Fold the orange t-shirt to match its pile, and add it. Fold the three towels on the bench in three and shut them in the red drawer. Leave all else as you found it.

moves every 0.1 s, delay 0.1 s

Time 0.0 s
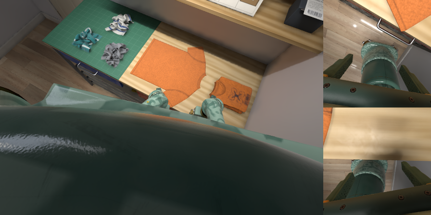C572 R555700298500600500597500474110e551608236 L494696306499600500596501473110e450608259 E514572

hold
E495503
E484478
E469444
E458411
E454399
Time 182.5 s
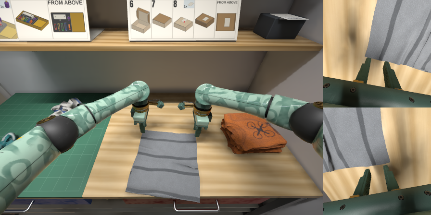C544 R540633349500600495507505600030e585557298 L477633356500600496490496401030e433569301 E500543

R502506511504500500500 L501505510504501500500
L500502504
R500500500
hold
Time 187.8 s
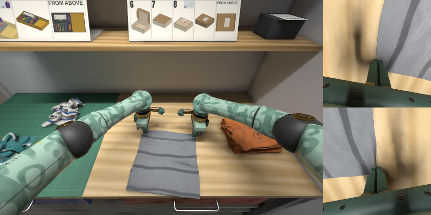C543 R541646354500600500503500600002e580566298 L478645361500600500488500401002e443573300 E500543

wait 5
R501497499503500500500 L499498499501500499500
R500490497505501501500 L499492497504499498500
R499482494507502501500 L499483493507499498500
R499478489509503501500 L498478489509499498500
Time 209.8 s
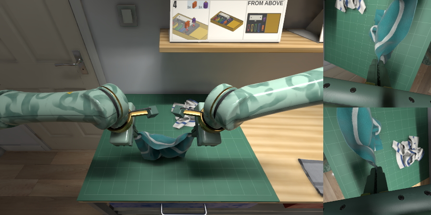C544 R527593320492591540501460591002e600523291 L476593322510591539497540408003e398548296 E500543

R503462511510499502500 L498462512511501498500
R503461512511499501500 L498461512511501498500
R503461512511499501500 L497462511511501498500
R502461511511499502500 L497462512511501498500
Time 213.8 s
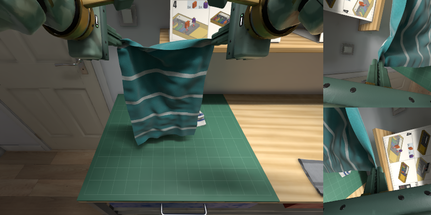C544 R531526338485550585501414550002e610502272 L472526340519550585498586449003e394523292 E500543

hold
hold
hold
hold
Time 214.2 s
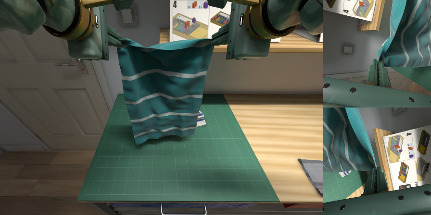C544 R531526338485550585501414550002e610502272 L472526340519550585498586449003e394523292 E500543

hold
hold
hold
hold
B500498500
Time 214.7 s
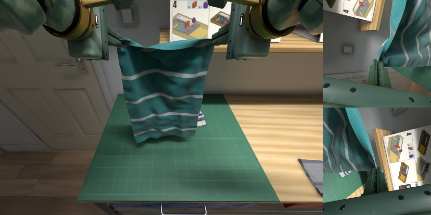C544 R531526338485550585501414550002e610502272 L472526340519550585498586449003e394523292 E500543

B500492500
B500485500
B499477500
B499471500
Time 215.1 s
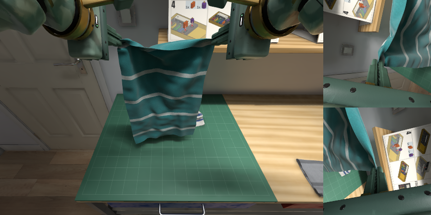C544 R531526338485550585501414550002e611502272 L472526340519550585498586449003e395523292 E500543

B499465500
B499459500
B499453500
B499449500
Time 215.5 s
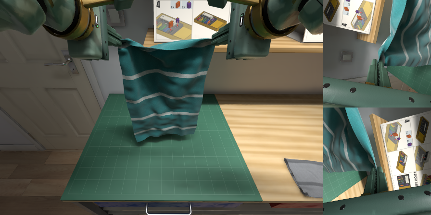C544 R531526338485550585501414550002e611502272 L472526340519550585498586449003e395523292 E500543

B499446500
B499443500
B499442500
B499442501
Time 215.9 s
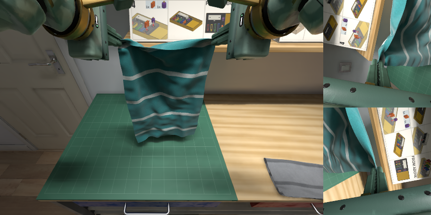C544 R531526338485550585501414550002e610502272 L472526340519550585498586449003e394523292 E500543

B499441501
B499442500
B499443500
B499446500
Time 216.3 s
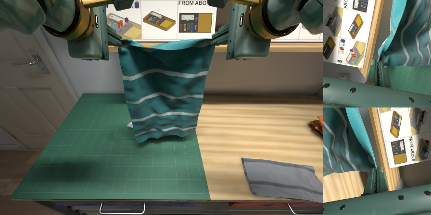C544 R531526338485550585501414550002e613502272 L472526340519550585498586449003e397523292 E500543

B499451500
B499454500
B499459500
B499465500
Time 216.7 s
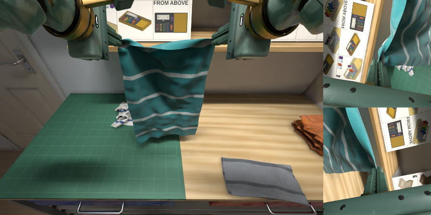C544 R531526338484550585501414550002e610502272 L472526340519550585498586450003e394523292 E500543

B499471500
B499478500
B500485500
B500492500
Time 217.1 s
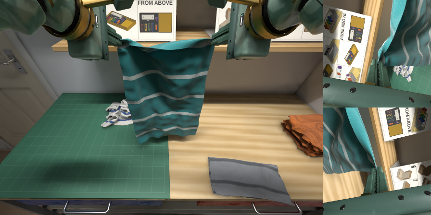C544 R531526338484550585501414550002e610502272 L472526340519550585498586449003e393523292 E500543

R498499500
hold
hold
hold
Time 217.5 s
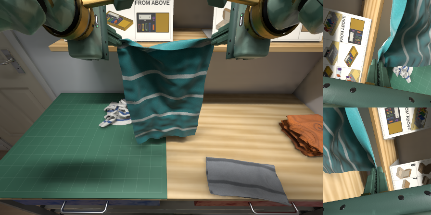C544 R531526338485550585501414550002e610502272 L472526340519550585498586450003e394523292 E500543

hold
R501500500 L499500500
R501501501 L497501501
R502502502 L496502502
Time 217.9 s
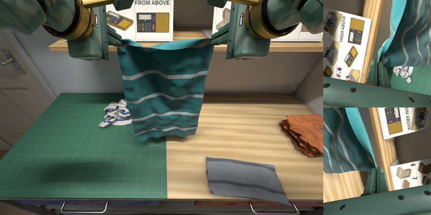C544 R531526338485550585501414550002e610503272 L472526340519550585498586449003e394524292 E500543

R503502502 L495502502
R504502502 L495502502
R503502501 L496502502501500499500
R502502501 L497502501
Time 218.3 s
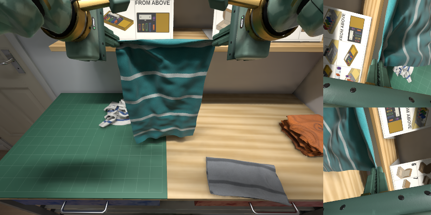C544 R533527339485550585501414550002e611504272 L470527341519550585498586450003e392525291 E500543

R502501501 L497501501
R502500501501501500500
R502499500
hold
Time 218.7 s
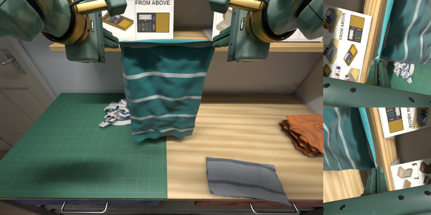C544 R533527340484549586501413550002e611505272 L470527341520549585499587450003e391526291 E500543

hold
hold
hold
hold
